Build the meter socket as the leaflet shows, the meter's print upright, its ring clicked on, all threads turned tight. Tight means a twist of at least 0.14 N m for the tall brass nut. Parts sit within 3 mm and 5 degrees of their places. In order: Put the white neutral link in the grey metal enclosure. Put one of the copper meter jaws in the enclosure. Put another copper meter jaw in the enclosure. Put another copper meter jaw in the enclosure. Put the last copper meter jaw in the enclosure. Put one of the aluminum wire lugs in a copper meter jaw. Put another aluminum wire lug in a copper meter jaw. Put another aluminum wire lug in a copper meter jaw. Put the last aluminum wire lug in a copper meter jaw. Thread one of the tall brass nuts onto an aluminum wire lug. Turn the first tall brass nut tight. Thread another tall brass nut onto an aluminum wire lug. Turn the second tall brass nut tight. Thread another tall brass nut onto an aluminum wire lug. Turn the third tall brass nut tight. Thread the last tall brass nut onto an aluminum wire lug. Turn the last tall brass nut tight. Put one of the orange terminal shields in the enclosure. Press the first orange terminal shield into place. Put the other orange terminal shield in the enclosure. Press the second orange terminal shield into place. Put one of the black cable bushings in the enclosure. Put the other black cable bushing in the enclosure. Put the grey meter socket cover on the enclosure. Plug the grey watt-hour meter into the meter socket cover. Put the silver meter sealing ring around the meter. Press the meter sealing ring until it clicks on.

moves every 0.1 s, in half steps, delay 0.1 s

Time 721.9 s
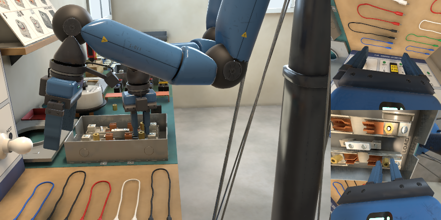C520 R480607480500600500594500535025e544545529 L444575406476597495502495400094e533543424

R502498499500394500500
R502498499500402500500
R500500500501414502500
R500500500501448502500
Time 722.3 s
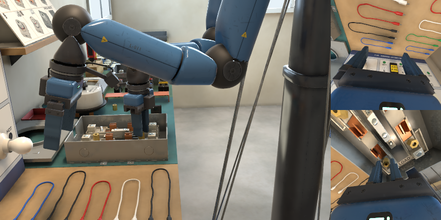C520 R480607480500600500540500592025e544545528 L444575406476597495502495400094e533543424

hold
hold
R501500502500500500475
hold
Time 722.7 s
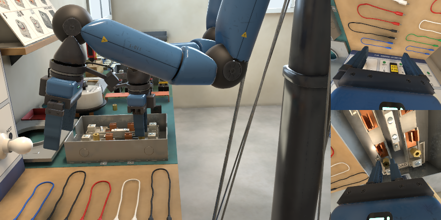C520 R480607480499600500518500598025e544545529 L444575406476597495502495400094e533543424

hold
hold
hold
hold
